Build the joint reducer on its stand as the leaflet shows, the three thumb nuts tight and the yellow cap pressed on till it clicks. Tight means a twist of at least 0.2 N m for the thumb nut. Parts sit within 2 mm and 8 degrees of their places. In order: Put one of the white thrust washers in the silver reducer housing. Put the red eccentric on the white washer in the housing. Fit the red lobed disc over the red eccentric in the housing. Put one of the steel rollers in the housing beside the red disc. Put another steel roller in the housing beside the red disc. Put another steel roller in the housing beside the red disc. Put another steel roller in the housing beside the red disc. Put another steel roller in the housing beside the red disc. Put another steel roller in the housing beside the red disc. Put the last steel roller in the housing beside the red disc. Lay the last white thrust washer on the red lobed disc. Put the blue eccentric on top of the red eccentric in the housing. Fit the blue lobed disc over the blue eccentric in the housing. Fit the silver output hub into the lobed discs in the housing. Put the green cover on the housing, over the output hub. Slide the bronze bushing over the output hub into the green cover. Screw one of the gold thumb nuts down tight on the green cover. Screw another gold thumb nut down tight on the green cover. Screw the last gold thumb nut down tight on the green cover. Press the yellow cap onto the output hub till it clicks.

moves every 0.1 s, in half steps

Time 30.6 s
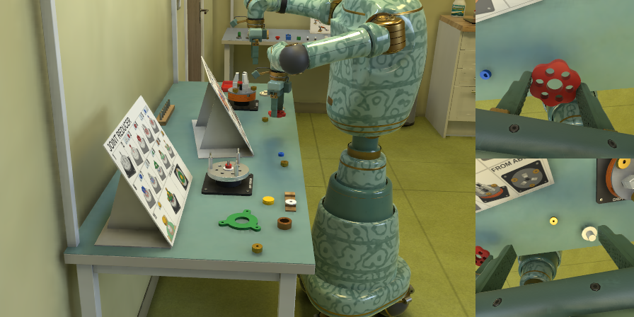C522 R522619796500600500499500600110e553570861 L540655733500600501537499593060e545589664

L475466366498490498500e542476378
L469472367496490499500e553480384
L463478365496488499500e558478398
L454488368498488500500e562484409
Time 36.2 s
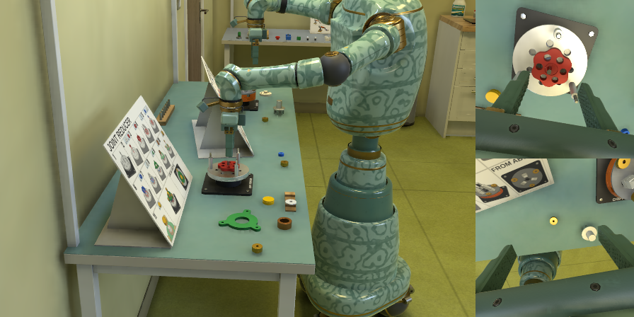C522 R522619796500600500499500600110e553570861 L498654640500600499506501600066e568587627

L547474586
L557486606e508484489
L562490611
L556492602
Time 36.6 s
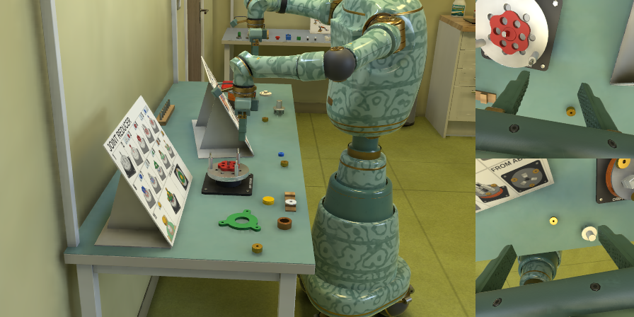C522 R522619796500600500499500600110e553570861 L509650661499600499506501600066e570584624

L546494583
L532494560502500498500
L523498537
L512500519
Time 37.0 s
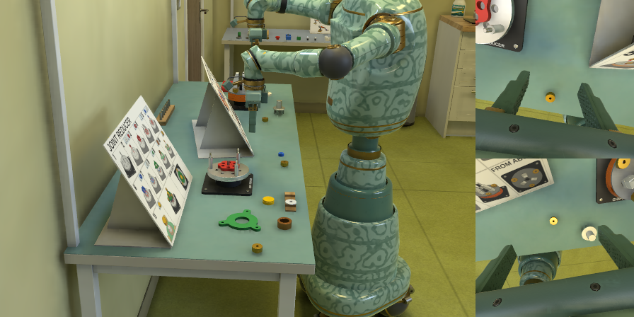C522 R522619796500600500499500600110e553570861 L516649674500600499506501600066e569583626

hold
hold
hold
B500499502
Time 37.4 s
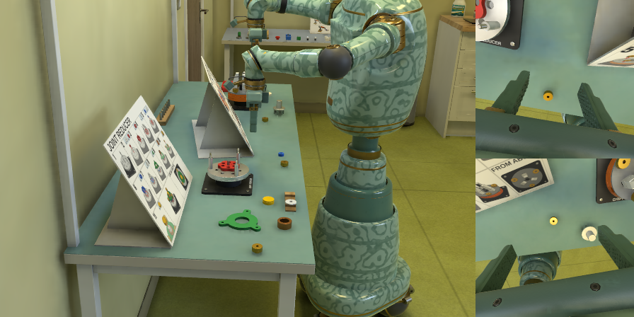C522 R522619796500600500499500600110e553570861 L517649675500600500506500600066e568583626

B499495510
B497490520
B496484531
B495478541
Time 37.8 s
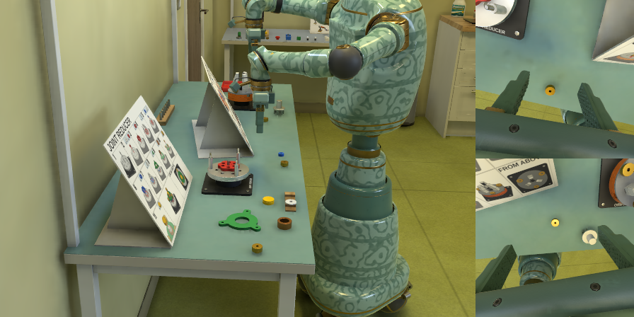C522 R519619793500600500492500600110e547570861 L523649673500600500499500600066e575583627

B494473551
B493469559
B492465566
B492462572
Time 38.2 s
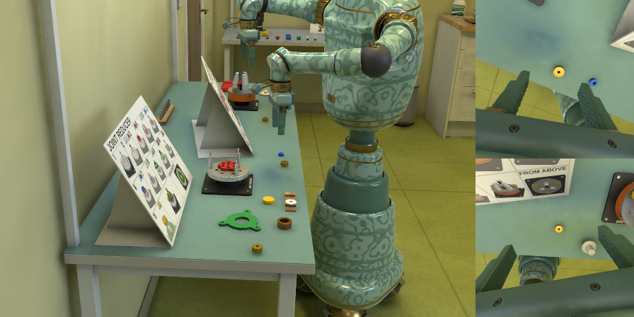C522 R514619787500600500474500597110e530570859 L539649669500600500481500598066e598583633

B492459577
B492457580
B491457581
B491458580
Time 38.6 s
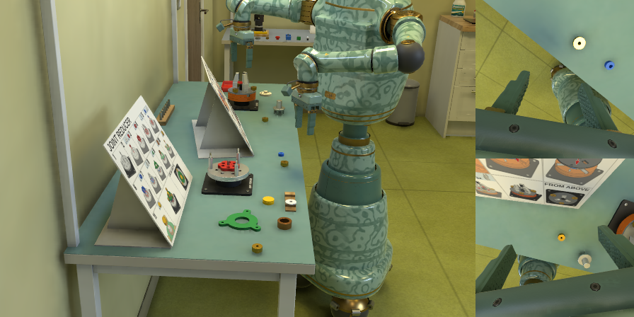C522 R508619778500600500452500588110e508570851 L560649669500600500459500591066e625583647

B492458580
B492459577
B492462572
B493466565
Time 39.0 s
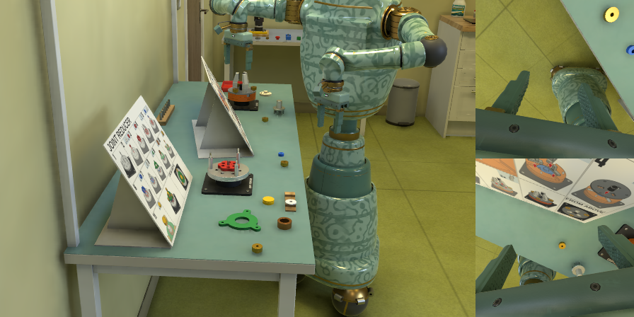C522 R505619768500600500434500575110e488570839 L579649673500600500440500580066e649583667

B493470557
B494474549
B495479539
B496484530
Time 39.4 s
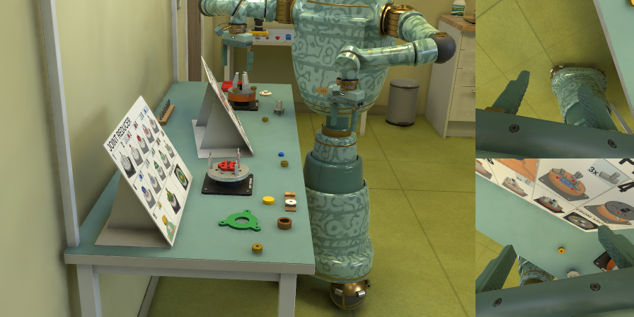C522 R504619762500600500424500565110e477570829 L591649678500600500430500571066e661583683

B497490519
hold
hold
hold
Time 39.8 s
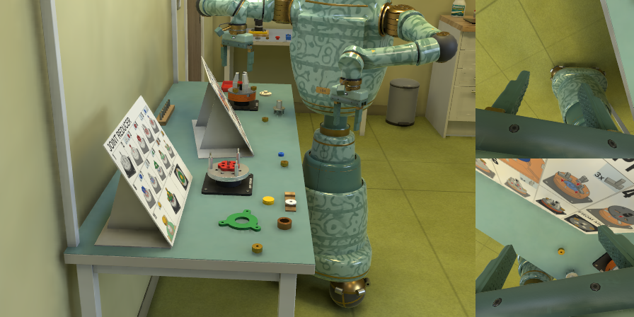C522 R504619761500600500423500564110e474570827 L593649679500600500428500569066e664583687

hold
L500498502
hold
hold
R481486502500512500460
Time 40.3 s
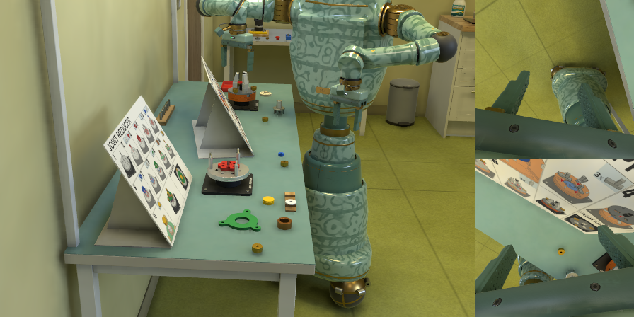C522 R504619761500600500423500564110e474570827 L593649679500600500428500569066e664583686

R456468503500528502460
R425452505498544502460
R400444508497556504460
R383446514499558504472
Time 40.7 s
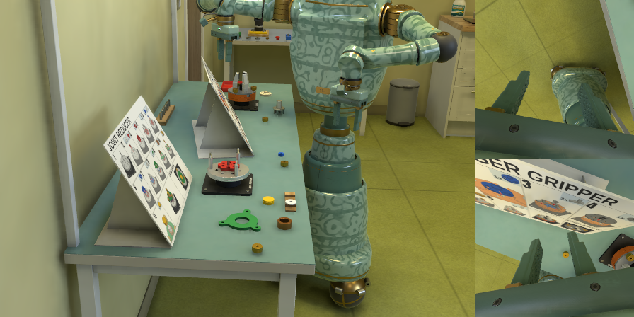C522 R490610762499600499445500583030e475567832 L593649679500600500428500569066e664583686

R375454521499554504500
R371472528499544504500
R372494534499536504500
R378530538501530504500
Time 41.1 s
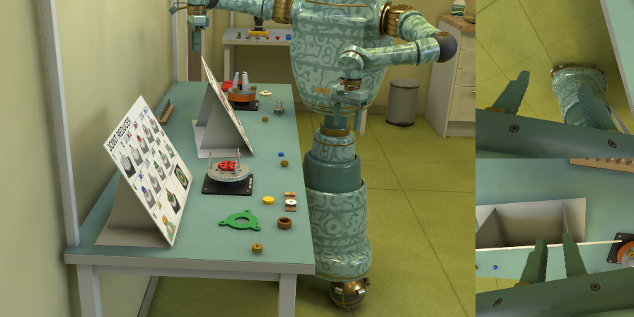C522 R462603767497600499476501597022e475564838 L593649679500600500428500569066e664583686

R392564537501526504500
R411594534502522502500
R430612532500518502500
R447624528499516504500
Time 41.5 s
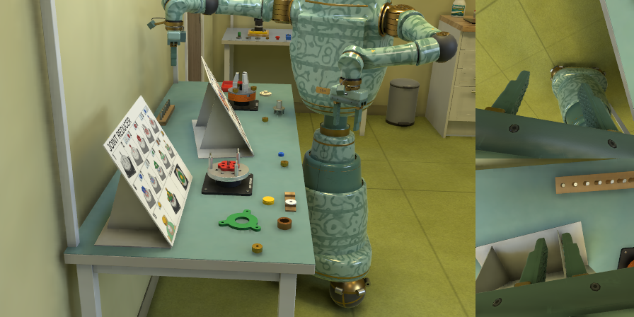C522 R443621774497600500493500600022e475571840 L593649679500600500428500569066e664583686

R458628524499514504500
R464630523500512502500
R469624520500510502500
R474610517500508502500
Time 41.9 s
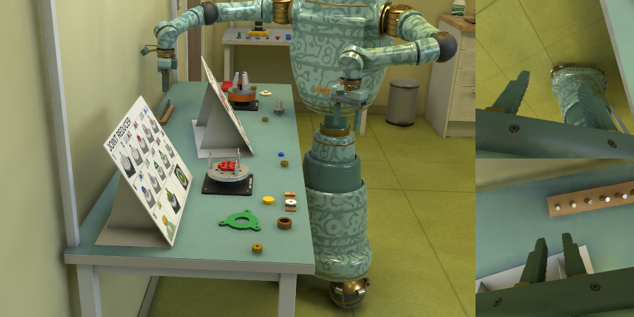C522 R434648778496600501503500600022e475581839 L593649679500600500428500569066e664583686

R481592514500506502500
R490564508500504502500
R495542505500502502500
R500520502
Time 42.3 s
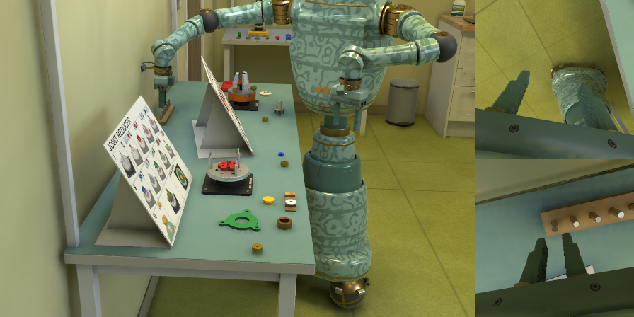C522 R431663780495600501506499600022e475587836 L593649679500600500428500569066e664583686

hold
hold
hold
R493520503
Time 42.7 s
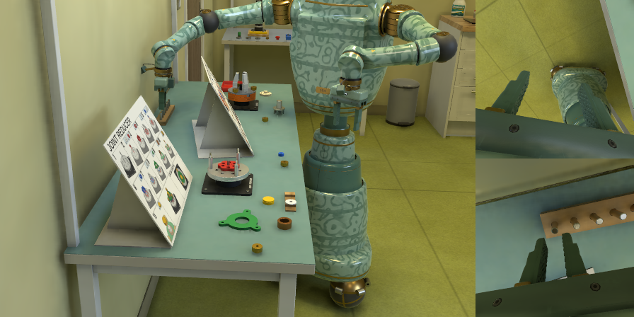C522 R431664780495600501506500600022e475588836 L593649679500600500428500569066e664583686

R489538506
R491544504
R498534502
R500518500
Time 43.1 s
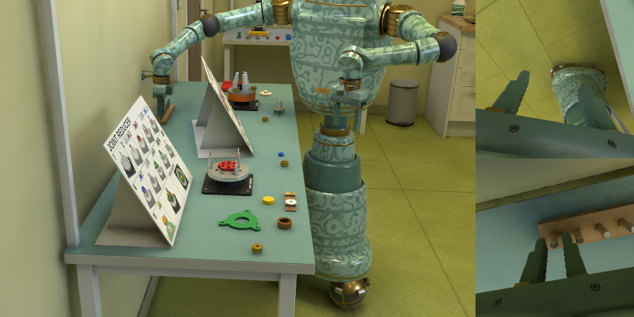C522 R429672781495600501506500600022e476592833 L593649679500600500428500569066e664583686

hold
hold
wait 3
R502498502
hold
